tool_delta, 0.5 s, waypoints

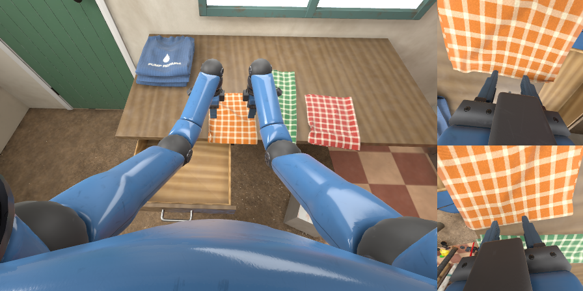R 145 686 548, 0 100 0, 0 0 100, 50. L -23 686 548, 0 100 1, -1 1 -100, 51. Base. Camera 1545, 0 88 47, 100 0 0

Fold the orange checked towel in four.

R496503535501500502500 L502493535499500502501 B500500500
